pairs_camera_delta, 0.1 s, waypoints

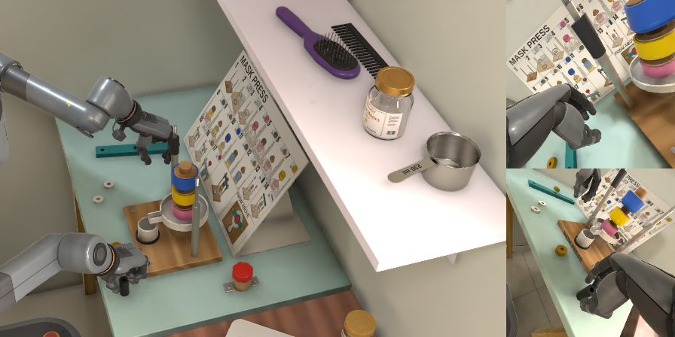R -274 239 1649, -8 73 68, 66 -48 58, 29, tips 16 24 123, 26 70 125, 6 70 124, -13 40 67. L -229 -25 1860, -7 73 68, -94 17 -28, 28, tips 16 -25 123, 26 -69 125, 6 -69 125, -13 -40 67. Base. Camera 1350, 8 -73 -68

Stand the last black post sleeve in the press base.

R: position x=+0 y=+2 z=+2 rotation rx=-0.1 ry=-0.3 rz=+0.3 grip=+1 thumb thumb_x=+0 thumb_y=+0 thumb_z=+0 index index_x=+0 index_y=+0 index_z=+0 middle middle_x=+0 middle_y=+0 middle_z=+0 ring ring_x=+0 ring_y=+0 ring_z=+0 | L: position x=+0 y=+0 z=+0 grip=+1 thumb thumb_x=+0 thumb_y=+1 thumb_z=+0 index index_x=+0 index_y=+1 index_z=+0 middle middle_x=+0 middle_y=+1 middle_z=+0 ring ring_x=+0 ring_y=+0 ring_z=-1 | base forward=+0 left=+0 turn_left=+0.0
